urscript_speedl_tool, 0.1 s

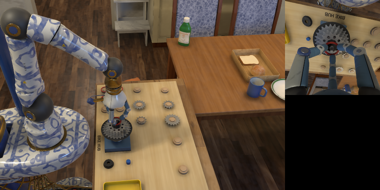R -95 838 811, 0 100 1, 25 -1 97, 28, tips 0 -22 146, 19 11 146, -19 11 146. Base. Camera 995, 1 66 75, 100 -1 0

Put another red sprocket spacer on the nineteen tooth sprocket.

speedl(in_tool([0.000, -0.005, 0.024, 0.00, 0.00, 0.00]), a=5)
rq_move(231)
set_thumb([0.000, 0.000, 0.000])
set_index([0.000, 0.000, 0.000])
set_middle([0.000, 0.000, 0.000])
set_base([0.000, 0.000, 0.00])
